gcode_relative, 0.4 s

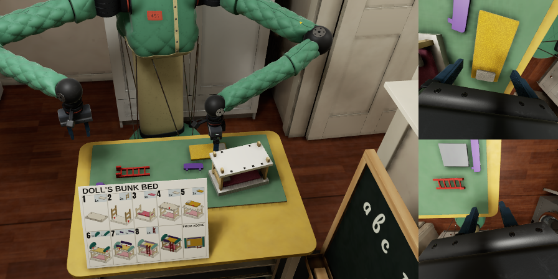R 633 -419 229, 0 0 -100, 7 -100 0, 47. L 635 106 68, 0 0 -100, -100 10 0, 106. Base. Camera 1832 -282 1360, -67 21 -71, 26 97 4

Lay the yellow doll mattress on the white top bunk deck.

T1 G91 G1 X0.4 Y2.5 Z0.2
T2 G91 G1 X0.0 Y2.8 Z-0.3
